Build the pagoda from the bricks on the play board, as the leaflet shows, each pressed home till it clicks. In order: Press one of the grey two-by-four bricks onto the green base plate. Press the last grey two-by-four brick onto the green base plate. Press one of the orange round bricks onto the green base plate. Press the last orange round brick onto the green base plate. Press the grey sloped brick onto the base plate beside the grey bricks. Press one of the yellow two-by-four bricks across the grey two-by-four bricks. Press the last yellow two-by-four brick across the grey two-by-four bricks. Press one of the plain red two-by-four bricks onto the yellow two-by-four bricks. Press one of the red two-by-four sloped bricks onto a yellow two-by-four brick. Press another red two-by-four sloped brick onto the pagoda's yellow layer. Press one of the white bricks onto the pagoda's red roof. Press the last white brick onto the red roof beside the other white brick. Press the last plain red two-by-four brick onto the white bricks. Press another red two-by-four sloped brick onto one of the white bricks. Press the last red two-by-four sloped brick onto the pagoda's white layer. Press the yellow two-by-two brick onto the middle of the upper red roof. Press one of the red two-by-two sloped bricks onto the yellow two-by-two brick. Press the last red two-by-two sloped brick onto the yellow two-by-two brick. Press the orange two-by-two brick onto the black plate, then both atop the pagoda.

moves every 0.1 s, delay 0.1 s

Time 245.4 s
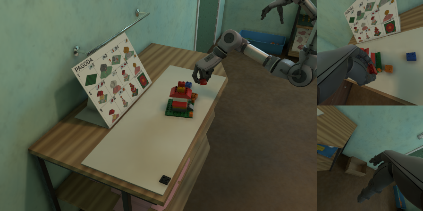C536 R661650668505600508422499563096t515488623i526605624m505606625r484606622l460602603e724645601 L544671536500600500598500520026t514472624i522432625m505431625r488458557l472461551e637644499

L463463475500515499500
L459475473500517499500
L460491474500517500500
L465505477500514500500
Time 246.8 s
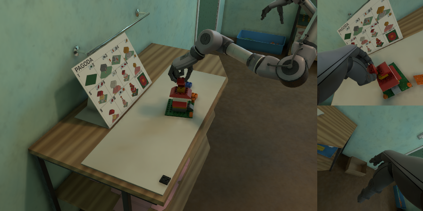C536 R661650667506600508422499563096t515488623i526605624m505606625r484606622l460602603e724645600 L519663519500600500599500484026t516472624i522432625m505432625r488457556l472460550e608623466

L501503499501501500500
L502506498502502501500
L502511498502502501500
L501513499
L500512502
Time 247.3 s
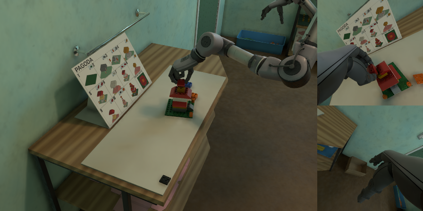C536 R661650667505600508422499563096t515488623i526605624m505606625r484606622l460602603e724645600 L519665519499600502598501482026t516472624i522432625m505432625r488457556l472460550e610623464

L500508503
L500505502
L500504501
L501503500
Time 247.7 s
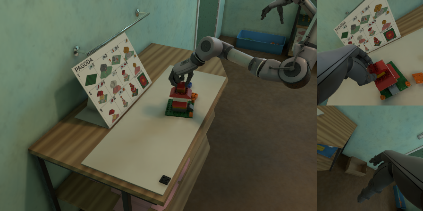C536 R661650667506600508422499563096t515488623i526605624m505606625r484606622l460602603e724645600 L519669519499600502598501482026t516472624i522432625m505432625r488457556l472460550e611625467

L501502500
L500502500
hold
hold
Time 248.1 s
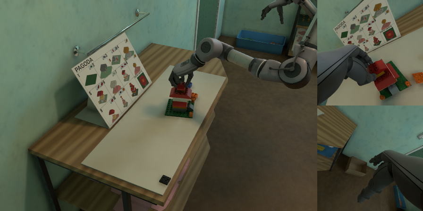C536 R660650667505600508422499563096t515488623i526605624m505606625r484606622l460602603e724645600 L519670519499600502598501482026t516472624i522432625m505432625r488457556l472460550e612626467

hold
Lt503470489
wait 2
L501502500499500500500
L501504500
L501505500498500500500
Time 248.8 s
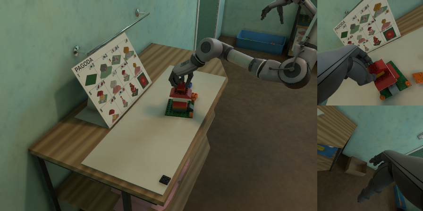C536 R660650667505600508422499563096t515488623i526605624m505606625r484606622l460602603e724645600 L519670519499600502598501482026t515472624i522432625m505432625r488457556l472460550e612626467

L502506500498500500500
L502506500498500500500
L502506500
hold
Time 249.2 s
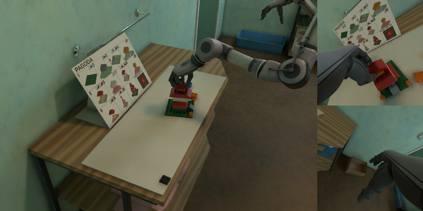C536 R660650667505600508422499563096t515488623i526605624m505606625r484606622l460602603e724645600 L519671519498600500598501481026t515472624i522432625m505432624r488457556l472460550e612627469

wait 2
L502504499500500499500t502484496i499509498m500508498
L501503499501500499500t501500500i500501500m500501500
L501502499502500499500t500501500i500499500m500499500
L501501500
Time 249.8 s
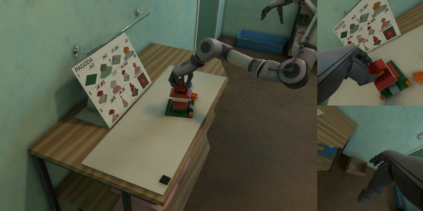C536 R660650667505600508422499563096t515488623i526605624m505606625r484606622l460602603e724645600 L519671519499600500598501481028t515474624i522431625m505431625r488457556l472460550e612627469

L500500500501500500500t500500499i500499500m500499500
L500499500501500500500t500501500i500499500m500499500
L500497499t500505500i500495500m500495500
L500493500t500510500i501490500m500490500r500502505l500501504
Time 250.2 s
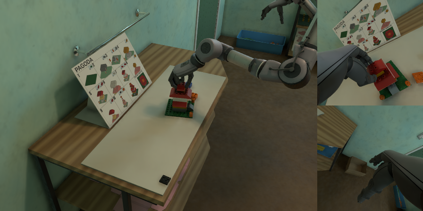C536 R661650667505600508422499563096t515488623i526605624m505606625r484606622l460602603e724645600 L519671519499600502598501481032t515475624i523429625m505429625r488457556l472460550e612626468

L500484501i501492500m500492500r500501505
L502476504500501500500t500505500i500497500m500497500r500501505l500501504
L511473515500506500500i500501500m500501500r500501505l500501505
L521475529499510499500r500501505
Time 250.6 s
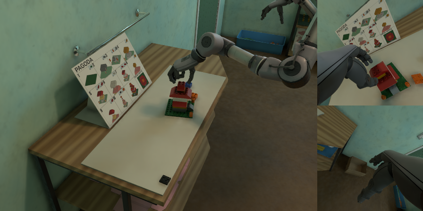C536 R660650667505600508422499563096t515488623i526605624m505606625r484606622l460602603e724645600 L520664520499600502598501480048t515484624i523421625m505421625r489459561l473461555e610624465

L528490538499513499500l500501504
L528508540500513499500
L524528533500511499500
L519541527499509500500
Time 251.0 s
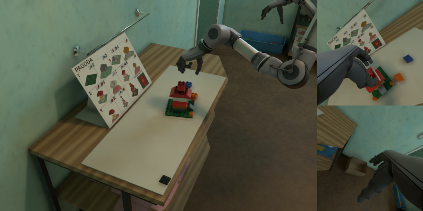C536 R660650667506600508422499563096t515488623i526605624m505606625r484606622l460602603e724645600 L531662535500600501593500463048t515484624i523422625m505422625r489460566l473462559e614630473

L515548520499507500500
L513549517500505500500
L510546512500504500500
L506540507
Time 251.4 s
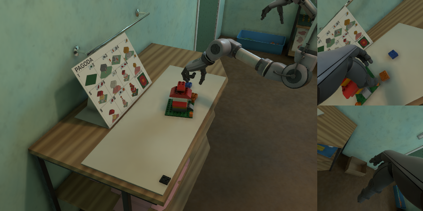C536 R661650667506600508422499563096t515488623i526605624m505606625r484606622l460602603e724645600 L537682544501600500589500455047t515484624i523422625m505422625r489460566l473462560e625640487

L503531503500501500500
L501522501
L500512501
hold
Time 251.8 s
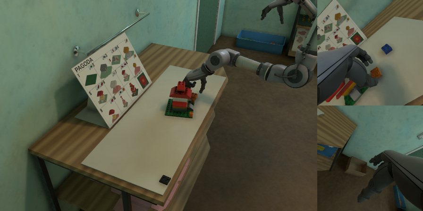C536 R661650667506600508422499563096t515488623i526605624m505606625r484606622l460602603e724645600 L538694545501600500588499453047t515484624i523422625m505422625r489460566l473462560e629642492

L500500500
hold
hold
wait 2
L499509499500500501500t500497500i500503500m500503500
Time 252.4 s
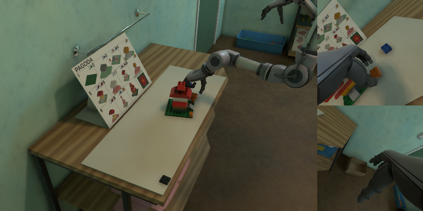C536 R661650667506600508422499563096t515488623i526605624m505606625r484606622l460602603e724645600 L538694545501600500588500453047t515484624i523422625m505422625r489460566l473462560e629642493

L499516499t500495500i500505500m500505500
L499517499
L499510500t500496500i500505500m500504500
L500505500t500497500i500505500m500504500
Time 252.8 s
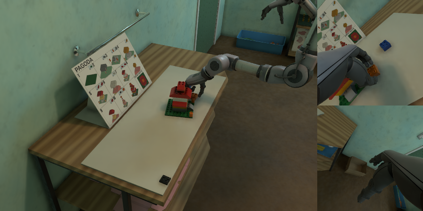C536 R661650667506600508422499563096t515488623i526605624m505606625r484606622l460602603e724645600 L538699545500600500588500453038t515480624i523427625m505427625r489460566l473462560e629642494

Lt500497500i500505500m500504500
Lt500497500i500505500m500504500
Lt500496500i500505500m500504500
Li500505500m500504500
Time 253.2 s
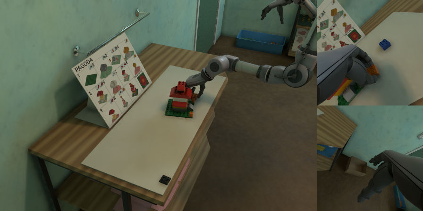C536 R660650667505600508422499563096t515488623i526605624m505606625r484606622l460602603e724645600 L538700545500600500588500453030t515477624i522433626m505432625r489460566l473462560e630642494

Lt499500500i500501500m500499500
Lt501488497i500506498m500504498r500500499l500500499
Lt502476493i499511496m500510496r500500497l500500497
Lt504467488i499516494m500515494
Lt504469489r500500497l500500498
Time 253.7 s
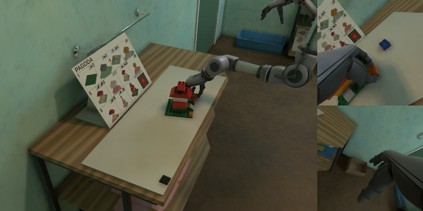C536 R661650667506600508422499563096t515488623i526605624m505606625r484606622l460602603e724645600 L538700545500600500588500453027t515475624i522434625m505433625r489460565l473462558e630642494

Li499517495r500500497l500500498
L500498500l500500498
L499494500r500500497l500500498
L499484500
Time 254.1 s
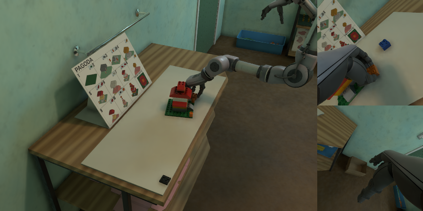C536 R661650667506600508422499563096t515488623i526605624m505606625r484606622l460602603e724645600 L538700545500600500588500453026t515475624i522434625m505433624r489460561l473462555e630642494

L499473499500499500500t504469489r500499497l500499498
L499456495500497500500
L498444490500494500500
L496440483499491500500r500499499l500499498
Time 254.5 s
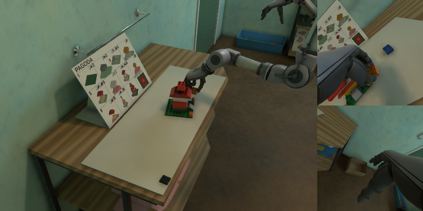C536 R661650668505600508422499563096t515488623i526605624m505606625r484606622l460602603e724645600 L537689544500600500589501455026t515474624i522434625m505433624r488459557l473461553e629641491

L495442476499487499500
L493450467500482499500
L492458458500478500500
L490475449500473500500
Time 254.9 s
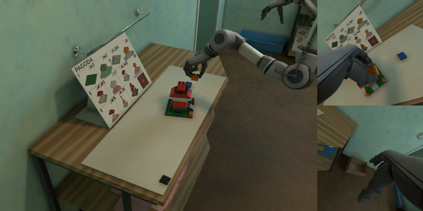C536 R660649668505600508422499563096t515488623i526605624m505606625r484606622l460602603e724645601 L536665535499600500596501472026t515474624i522434625m505433624r488458557l472460551e622635478

L488490442500468499500
L487503439500466499500
L487510439499466500500
L488518441499467500500
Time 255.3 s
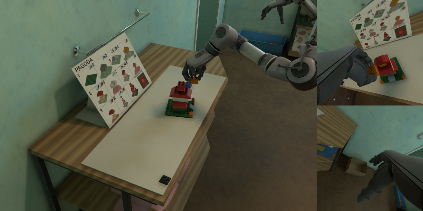C536 R660650667505600508422499563096t515488623i526605624m505606625r484606622l460602603e724645601 L531659512500600500599500515026t515474624i522434625m505433624r488458556l472460551e614620457

L489523443500469500500
L489527443500469500500
L489529443499469500500
L490532448499471500500
